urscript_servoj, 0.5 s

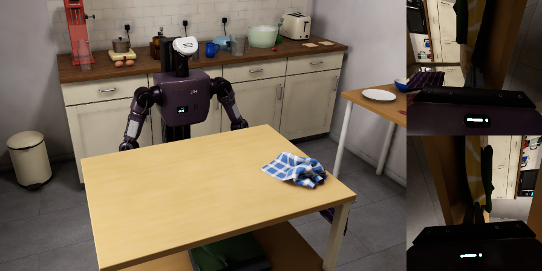R joints 2 25 -54 91 42 -15 -64, 533 -101 444, 95 9 -29, 29 0 96, 3. L joints 2 28 -54 92 42 -15 -62, 533 115 444, 95 -9 -28, -28 0 -96, 2. Torso joints 390. Base. Camera 1828 -597 1597, -82 33 -47, 38 93 0
servoj([0.0273, 0.4376, -0.9410, 1.5956, 0.7273, -0.2639, -1.1136]) # right
rq_move(249) # right
servoj([0.0317, 0.4830, -0.9489, 1.6098, 0.7261, -0.2681, -1.0756]) # left
rq_move(250) # left
set_torso([0.390])
set_base([0.000, 0.000, 0.0000])

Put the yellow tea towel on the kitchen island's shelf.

servoj([0.0179, 0.4353, -0.9466, 1.5836, 0.7398, -0.2418, -1.1114]) # right
rq_move(254) # right
servoj([0.0225, 0.4774, -0.9558, 1.5969, 0.7419, -0.2461, -1.0760]) # left
rq_move(251) # left
